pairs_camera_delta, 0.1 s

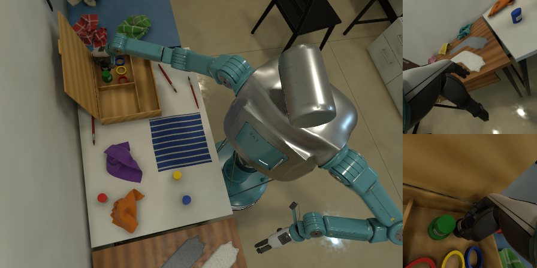R -475 -339 1397, -13 36 92, -92 -38 2, 29, tips 15 22 124, 21 66 125, 4 67 125. L 272 421 1150, -12 35 93, 83 -47 29, 96, tips 15 12 123, 21 -106 124, 4 -106 125. Base. Camera 1275, 12 -36 -92

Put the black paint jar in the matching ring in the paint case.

R: position x=-1 y=+2 z=+5 grip=-15 thumb thumb_x=+0 thumb_y=+9 thumb_z=-2 index index_x=+0 index_y=-5 index_z=-1 middle middle_x=+0 middle_y=-4 middle_z=-1 | L: position x=+0 y=+0 z=+0
